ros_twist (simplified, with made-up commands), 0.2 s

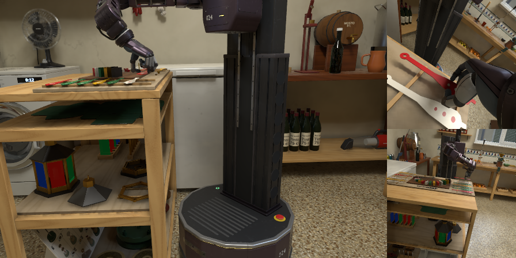R 378 -80 874, -11 -14 -98, -77 63 0, 14, tips 14 18 91, 15 51 92, 5 37 58, -8 33 52, -18 34 47. Base. Camera 879 758 944, -62 -74 -27, -76 65 -2

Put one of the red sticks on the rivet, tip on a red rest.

twist: {linear: {x: -0.003, y: 0.002, z: 0.057}, angular: {x: 0.00, y: 0.00, z: 0.00}}
gripper: {position: 0.010}
thumb: {thumb_x: 0.000, thumb_y: 0.000, thumb_z: 0.000}
index: {index_x: 0.000, index_y: 0.000, index_z: 0.000}
middle: {middle_x: 0.000, middle_y: 0.000, middle_z: 0.000}
ring: {ring_x: 0.000, ring_y: 0.005, ring_z: -0.004}
little: {little_x: -0.001, little_y: -0.001, little_z: -0.005}
cmd_vel: {linear: {x: 0.000, y: 0.000}, angular: {z: 0.00}}
